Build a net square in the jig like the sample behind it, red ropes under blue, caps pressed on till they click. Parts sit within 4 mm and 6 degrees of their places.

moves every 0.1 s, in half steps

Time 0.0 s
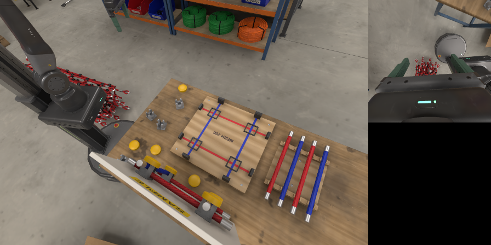C559 R409621479500600500482500402110e340530425

R499498498
B500501499
B500505496
B501510491
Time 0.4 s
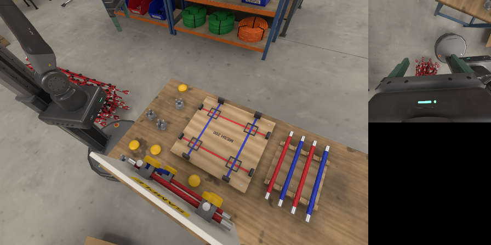C559 R409621479500600500481500402110e341530426

B501515486
B501520482
B502525479
B502529475
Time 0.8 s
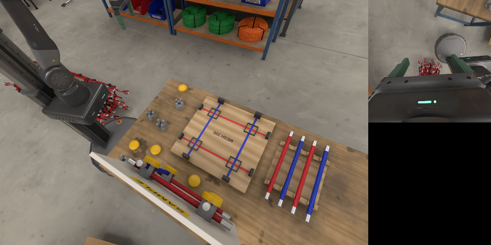C559 R416621482500600500476500403110e344530432

B503533470
B503537466
B503542462
B504546459
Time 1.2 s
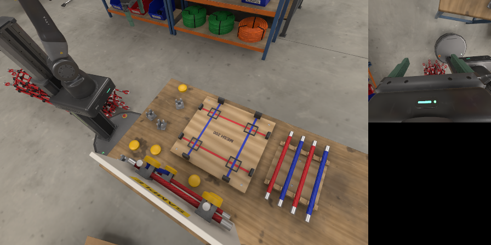C559 R428621487500600500465500406110e350530444

B505549456
B505553453
B505556449
B506559447
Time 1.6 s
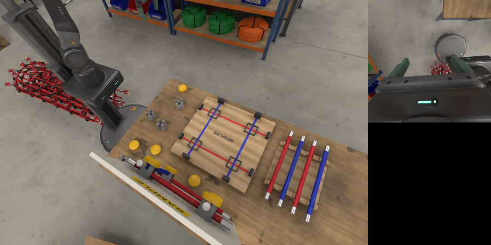C559 R446621491500600500451500413110e362530460

B507562444
B507564442
B507566440
B507568439
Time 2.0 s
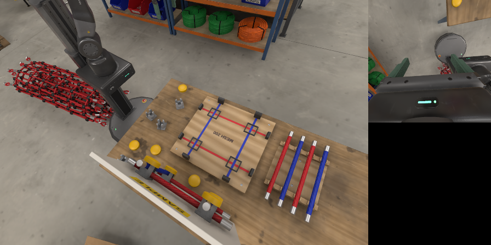C559 R468621493500600500436500423110e379530477

B507570437
B508572436
B508572435
B508573435
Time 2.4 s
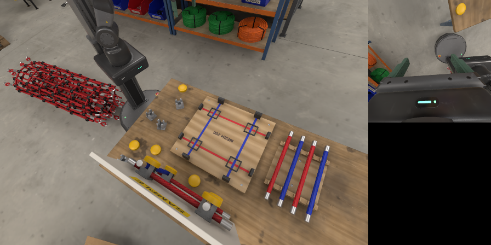C559 R492621490500600500422500437110e402530492

B508573434
B509573434
B508572435
B508572435
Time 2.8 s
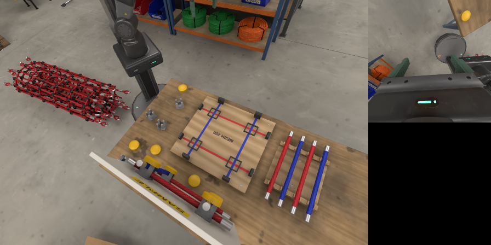C559 R515621482500600500411500454110e427530502

R496500499 B508571436
B508569438
B507568439
B507566440
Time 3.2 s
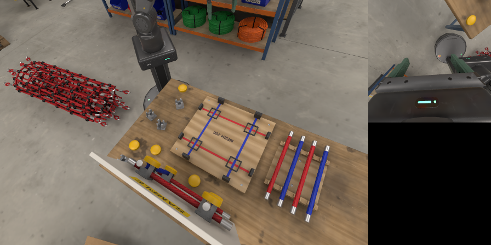C559 R535621470500600500404500472110e453530507

B507564443
B506561445
B505558447
B505555450
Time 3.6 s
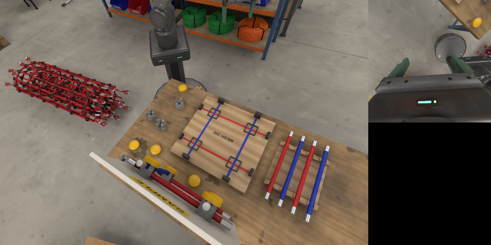C559 R550621457500600500401500488110e476530507

B505552454
B505548457
B504544460
B503541463
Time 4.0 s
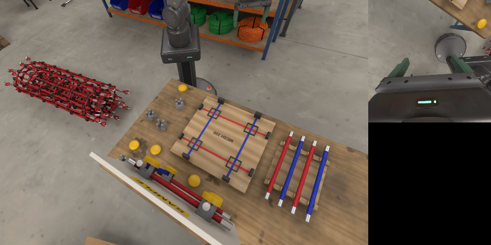C559 R561621445500600500400500501110e495530504

B503537467
B503532471
B502527475
B501523479
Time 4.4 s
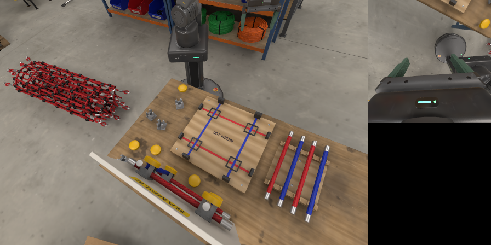C559 R567621436500600500401500510110e507530500

B501519484
B501514488
B501508492
B500504496
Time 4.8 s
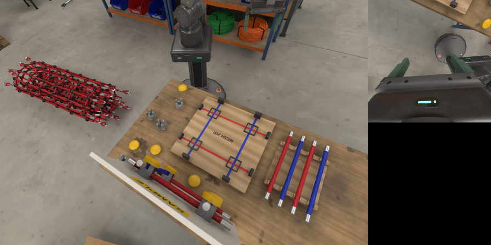C559 R569621433500600500401500513110e512530499

B502506495
B505514485
B510526473
B514537461
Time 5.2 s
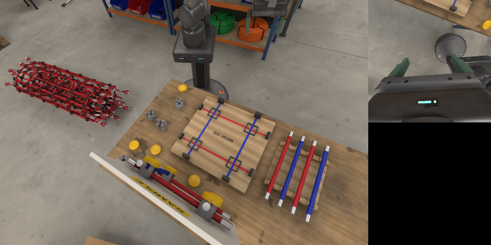C559 R570621425500600500402500519110e516530495

B518546452
B521553445
B524556441
B524557439
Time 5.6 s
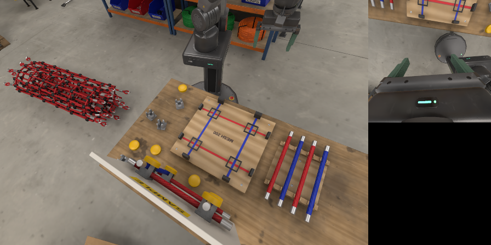C559 R573621399500600500407500536110e531530479

B523556440
B522553444
B519547450
B516539458
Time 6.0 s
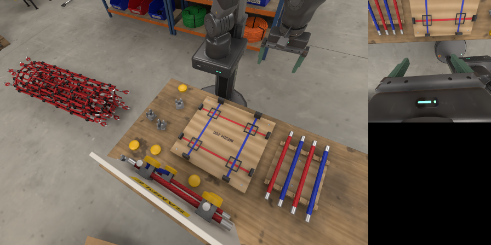C559 R571621375500600500414500551110e543530460

B511529469
B507517481
hold
hold
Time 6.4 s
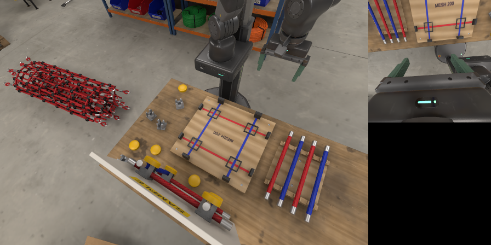C559 R569621368500600500416500555110e546530452

hold
hold
hold
hold
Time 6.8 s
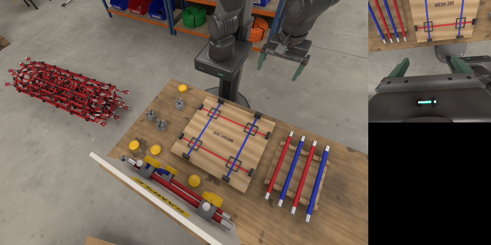C559 R569621369500600500416500555110e546530452

hold
hold
E510500
E535500
E568500
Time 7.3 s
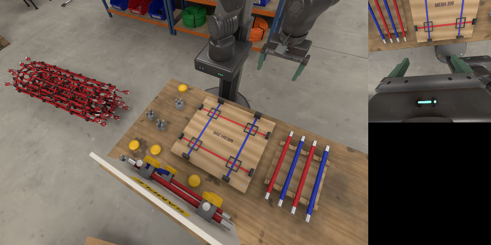C559 R569621369500600500416500555110e546530452

E595500
E605500
E594500
E565500
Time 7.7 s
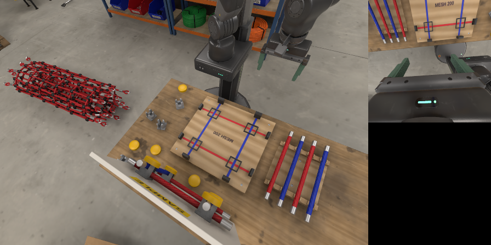C559 R569621369500600500416500555110e546530452

hold
hold
hold
hold
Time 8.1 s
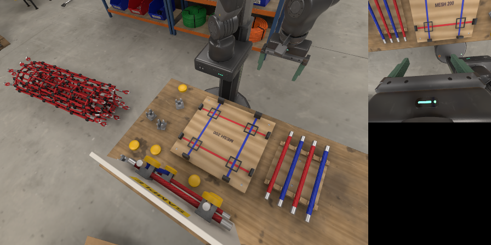C559 R569621369500600500416500555110e546530452

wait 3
R496500500
R485502496498504500500
R468506486496508502500
R449512478495510505500
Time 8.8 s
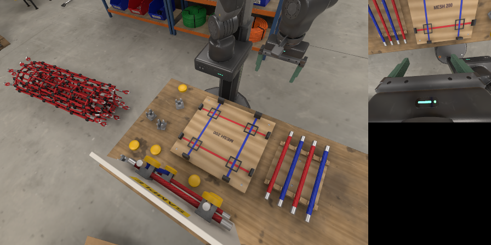C559 R566622367499600499418500557110e546530452

R430518470493514507500
R411520467491518509500
R393524465491522509500
R377526469489524511500
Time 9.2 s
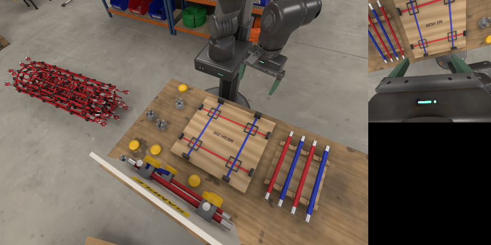C559 R547626360493600494426499568110e543531447

R362528473488526514500
R350528480488526514500
R340530490488528516500
R333530501490528517500
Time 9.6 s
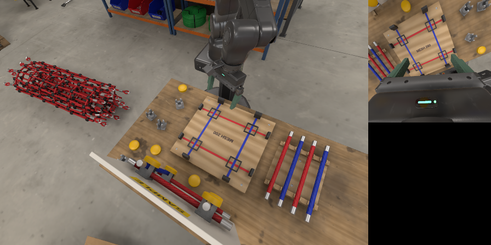C559 R515633355481597488442499581110e537532442

R333532515490526515500
R334530529490524515500
R340528540492524515500
R349528549494522515500
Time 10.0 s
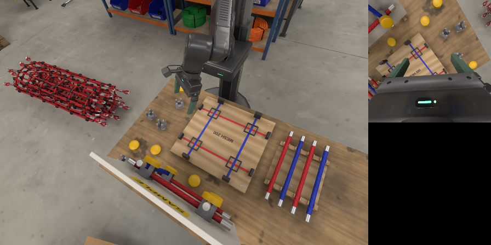C559 R479640360469594487458499591110e527534438

R360528556494520515500
R375526562496518513500
R391522564495516511500
R405520562497512508500
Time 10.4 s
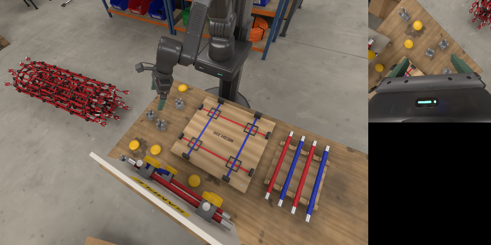C559 R451646372459591488472499596110e517536437

R422518556497510506500
R438516550499510506500
R453512542499508504500
R468508532499506504500
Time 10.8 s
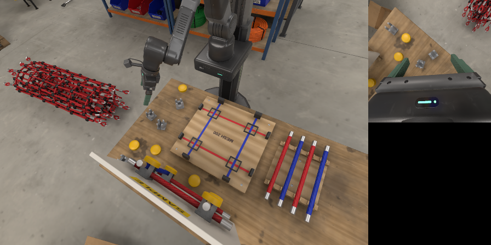C559 R436650383455589490478500598110e510537437

R482504520
R493502509
hold
R502498502
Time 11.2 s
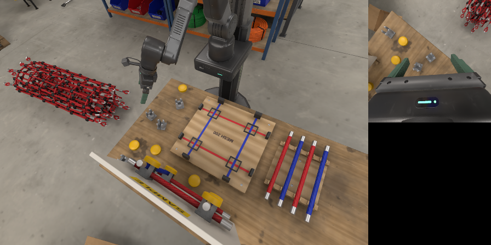C559 R433651386454588490480500598110e509537438

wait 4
R502498502
hold
hold
hold
R500502502
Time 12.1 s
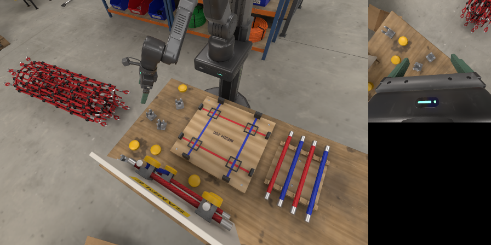C559 R434651386454588491480500598110e509537438

R500512502e500516502
R502528502e502530502
R502540502e500540500
R502548502e496544497
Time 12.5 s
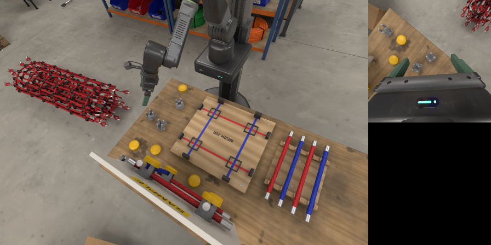C559 R434657386454588490480500598110e509543438

R500548502e498544496
R500542502e498542498
R502538502e500540500
R502538502e500540500
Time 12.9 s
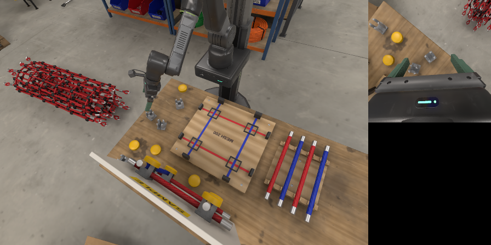C559 R434667386454588491480500598110e508552437

R502538502e500540500
R500536502e500540502
R500536502e500540502
R502538502e500540500
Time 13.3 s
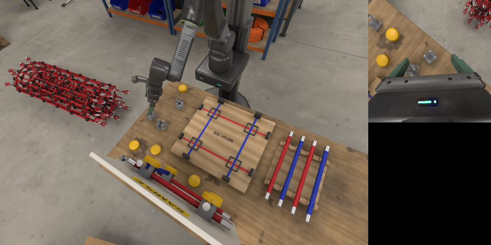C559 R434676386454588491480500598110e508561437

R502538500e500540500
R502536500e502540502
R500526502e505538507
R500512502e505522505
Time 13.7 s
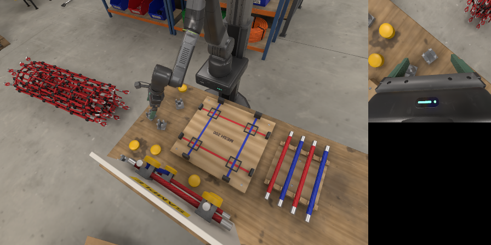C559 R434684386454588491480500598110e509570438

hold
hold
R502502502
hold
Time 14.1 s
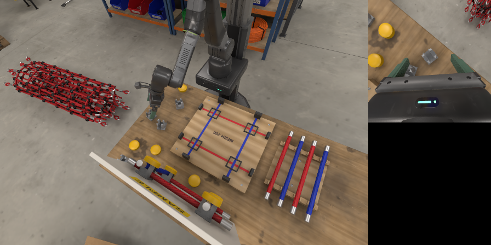C559 R434684386454588491480500598110e509571438

hold
R498508500500502500460
R496520499500504500460
R492532499500504500460
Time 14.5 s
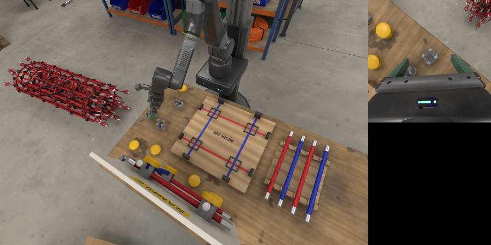C559 R433688386454588491481500598110e508572436

R492538499
R490540499
R490536499500500500479
R492528499
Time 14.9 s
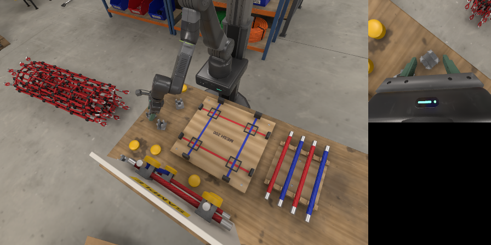C559 R430696385454589492482500598068e503576431

R496518500
hold
R500502502
hold
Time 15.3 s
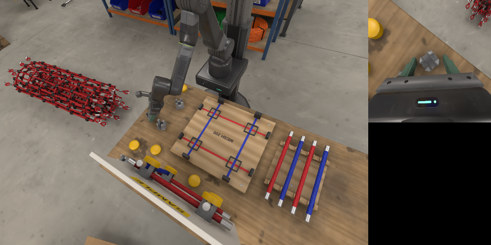C559 R430698385454588492482500598068e501577430

R502500502500500500460
R502498502498500500460
R502498502498500500460
R500500502500500500468
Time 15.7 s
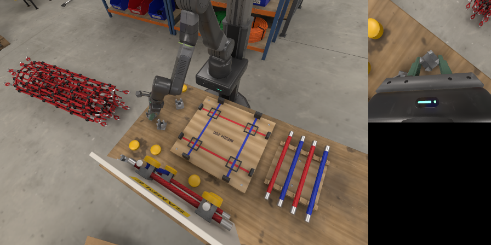C559 R430698385454588491482500598043e501577430

hold
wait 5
R502486500500498500500
R502470500500494500500
R502450500500484500500
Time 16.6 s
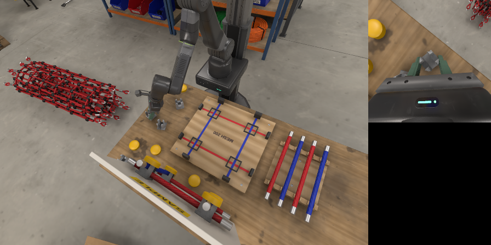C559 R430695385454588490480500598043e502575431

R504438498500474500500
R514430496500468500500
R528430497500464500500
R548442496500462500500
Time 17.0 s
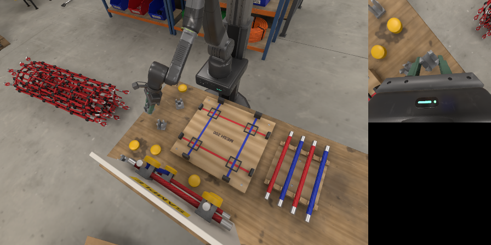C559 R433681384458588480458500591043e510569442

R564460494500462500500
R576480495502462500500
R582492494500462500500
R584498494500462500500
